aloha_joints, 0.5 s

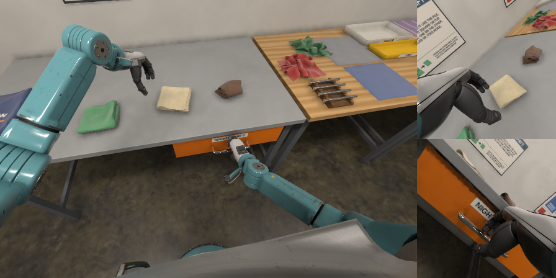R joints 11 23 -38 83 -42 -32 76, 509 -196 726, 43 0 -90, 90 -1 43, 34, tips 15 22 125, 21 71 125, 4 71 125. L joints 65 14 -41 71 39 -71 21, 655 85 1011, 3 -16 -99, -96 28 -8, 60, tips 15 -10 124, 21 -84 126, 4 -84 126. Torso joints 340. Base. Head -12 54. Camera 128 -15 1386, 57 -12 -81, -20 -98 0
[1.139, 0.237, -0.718, 1.239, 0.677, -1.234, 0.367, 0.62, 0.015, -0.010, 0.124, 0.021, -0.084, 0.126, 0.004, -0.084, 0.126, 0.189, 0.393, -0.655, 1.451, -0.731, -0.564, 1.328, 0.35, 0.015, 0.022, 0.125, 0.021, 0.071, 0.125, 0.004, 0.071, 0.125, 0.340, 0.000, 0.000, 0.000, -0.202, 0.950]

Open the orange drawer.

[1.140, 0.237, -0.718, 1.238, 0.677, -1.233, 0.367, 0.62, 0.015, -0.010, 0.124, 0.021, -0.084, 0.125, 0.004, -0.084, 0.125, 0.201, 0.386, -0.656, 1.428, -0.730, -0.556, 1.326, 0.24, 0.015, 0.029, 0.125, 0.021, 0.066, 0.125, 0.004, 0.066, 0.125, 0.340, 0.000, 0.000, 0.000, -0.201, 0.949]
